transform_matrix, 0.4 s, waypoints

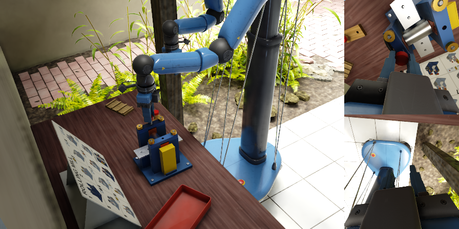R 313 -153 948, -1 0 -100, 26 -97 0, 35. L 606 187 1000, 1 -1 -100, 67 74 0, 28. Base. Camera 987 1169 1778, -35 -72 -60, -87 48 -7
right matrix: 0.966 0.258 -0.005 0.313 0.258 -0.966 0.000 -0.153 -0.005 -0.002 -1.000 0.948; gripper: 0.035
left matrix: -0.738 0.675 0.014 0.606 0.675 0.738 -0.010 0.187 -0.017 0.002 -1.000 1.000; gripper: 0.028
base: 0.000 0.000 0.000

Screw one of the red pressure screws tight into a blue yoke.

right matrix: 0.966 0.258 -0.005 0.313 0.258 -0.966 0.001 -0.153 -0.004 -0.002 -1.000 0.949
left matrix: 0.068 0.998 -0.001 0.606 0.998 -0.068 -0.017 0.187 -0.017 0.001 -1.000 1.001; gripper: 0.022
